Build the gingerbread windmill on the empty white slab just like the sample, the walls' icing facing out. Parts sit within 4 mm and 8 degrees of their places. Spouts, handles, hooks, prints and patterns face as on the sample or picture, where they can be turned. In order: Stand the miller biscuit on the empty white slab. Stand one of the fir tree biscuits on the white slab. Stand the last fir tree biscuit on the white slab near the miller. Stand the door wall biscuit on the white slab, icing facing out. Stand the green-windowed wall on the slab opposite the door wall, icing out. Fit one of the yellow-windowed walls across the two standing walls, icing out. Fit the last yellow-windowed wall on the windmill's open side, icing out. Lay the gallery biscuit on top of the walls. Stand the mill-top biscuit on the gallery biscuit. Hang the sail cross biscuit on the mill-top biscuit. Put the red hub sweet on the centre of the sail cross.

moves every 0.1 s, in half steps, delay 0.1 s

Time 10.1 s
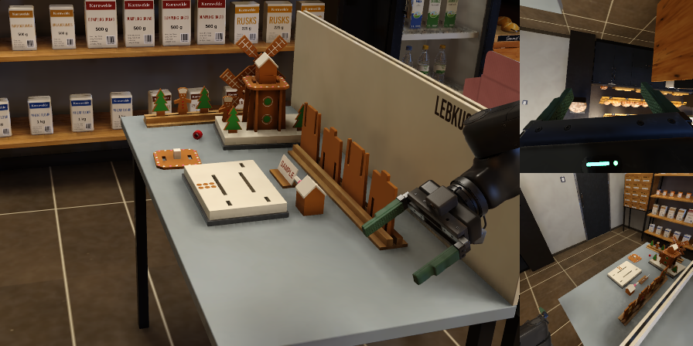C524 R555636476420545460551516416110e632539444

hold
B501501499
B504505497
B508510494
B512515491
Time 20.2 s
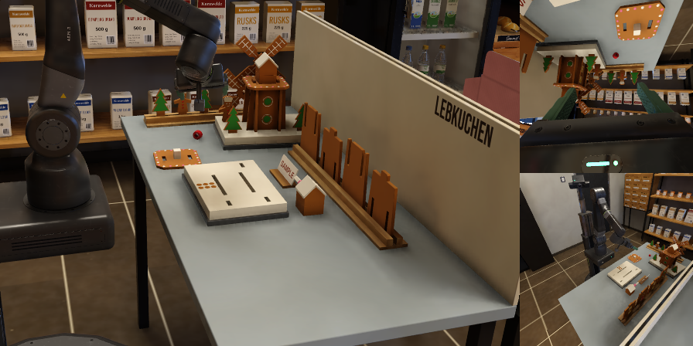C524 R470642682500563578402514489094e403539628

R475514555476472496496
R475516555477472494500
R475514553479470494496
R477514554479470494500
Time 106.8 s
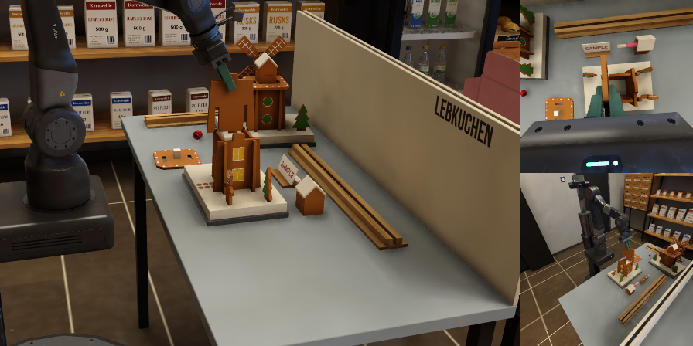C524 R490633657542590514531500405008e387538623

R498560499
R498548499
R498534499
R498526499
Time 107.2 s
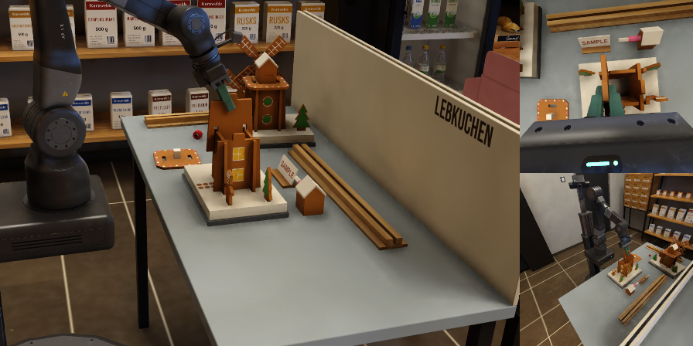C524 R489644657542590514531500405008e392538626

R500520500
R500510500
hold
hold
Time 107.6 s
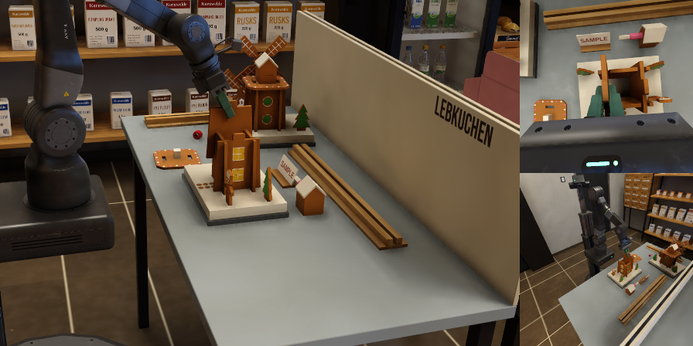C524 R489647657542590514531500405008e395538627

R500512500
R500528500
R500540500
R498544499
R498540499
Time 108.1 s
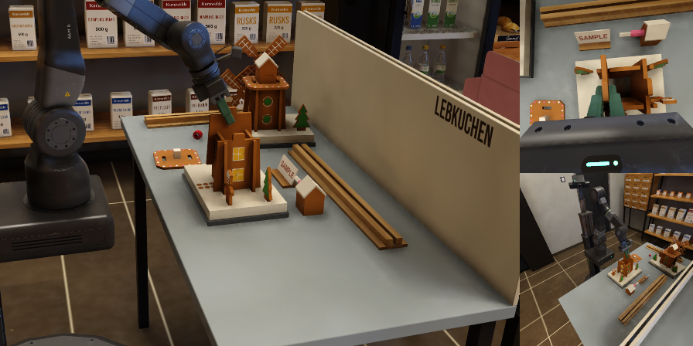C524 R489653657542590514531500405008e399539629

R499534498
R500526500
R500518500500500500519
hold
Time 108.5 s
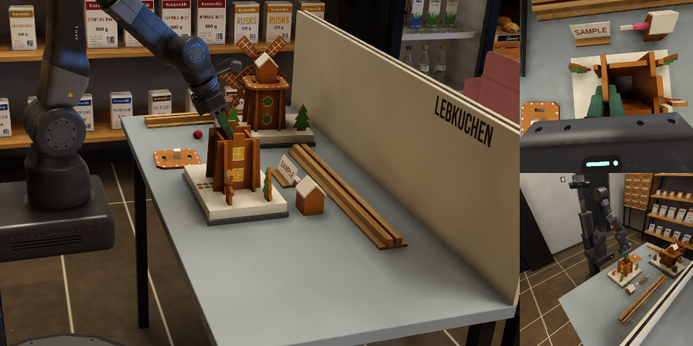C524 R489661657542590514531500405008e405540633

hold
hold
hold
hold
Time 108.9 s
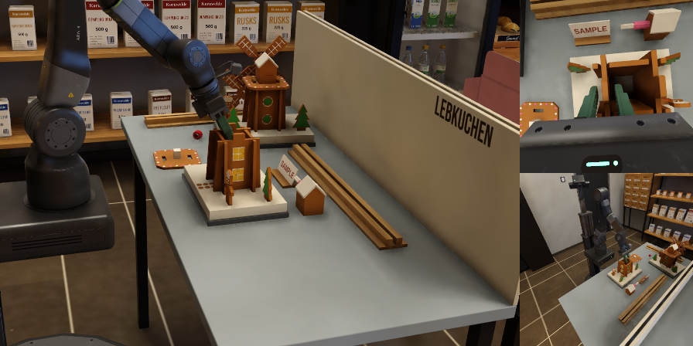C524 R489662657542590514531500405027e406540634

hold
hold
R490484497
R483468495
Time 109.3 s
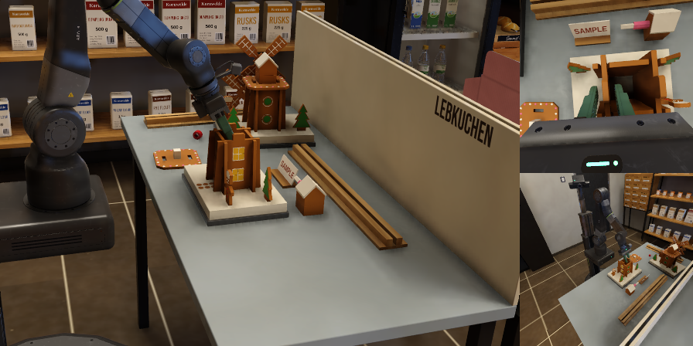C524 R489662657542590514531500405027e406540634

R477456494
R471452499
R460466518
R448484538499502502514
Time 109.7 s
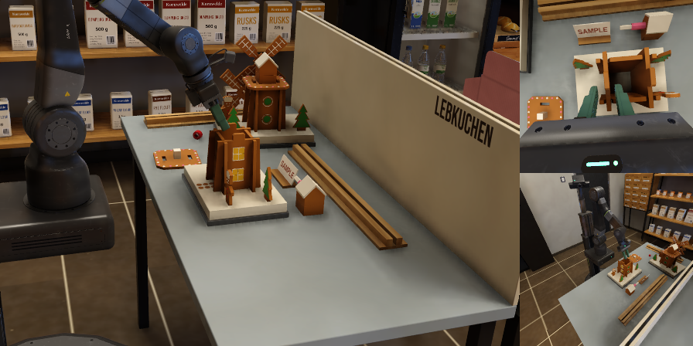C524 R485653656542590514531500405027e395538627

R445500549499502504500
R448508554499502504500
R449514557
R447516558499502502500
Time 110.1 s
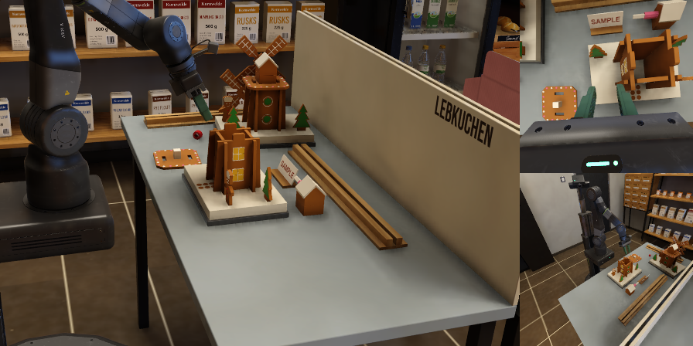C524 R473652666541590512529500404041e390538624

R445518560501504504500
R444520563
R442526569499502504500
R441532573499502504500
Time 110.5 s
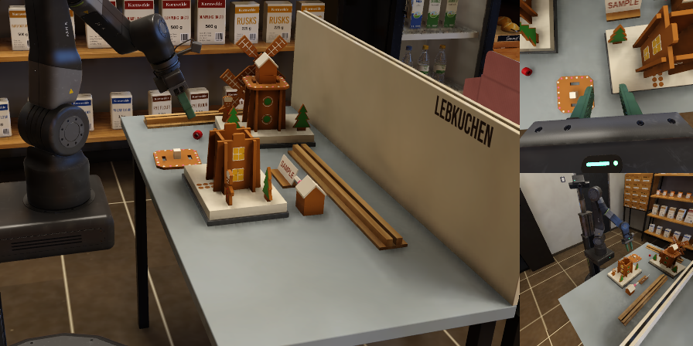C524 R461655679540591511527500404041e392538626

R441540573501504504500
R446548568501504504500
R459560559501502504500
R473568547501502504500
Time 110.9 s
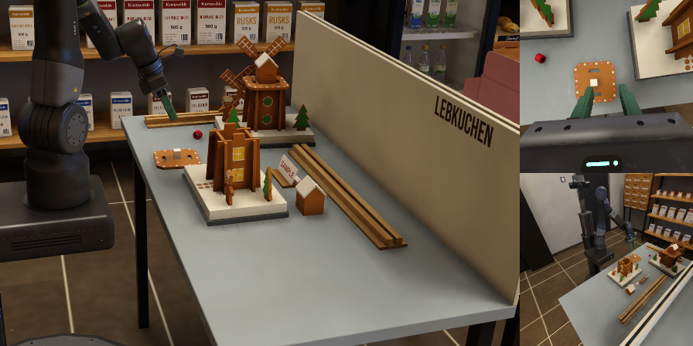C524 R449664695538592509524499403041e396539640

R488560528
R501546511
R504528501
R502516499
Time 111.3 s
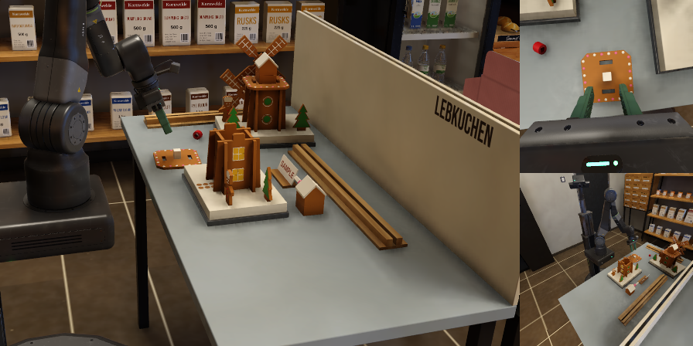C524 R446676702537592509523500403041e401544657

hold
hold
hold
hold
R504508499500500500497
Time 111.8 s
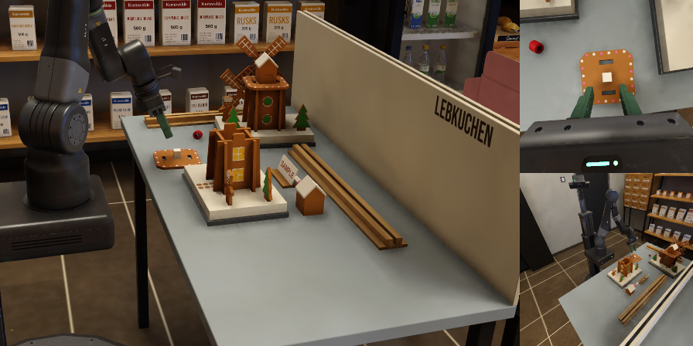C524 R446678702537593509523500403041e402545659

R508518500500500500496
R512528501
R513532499
R515534500500500500497
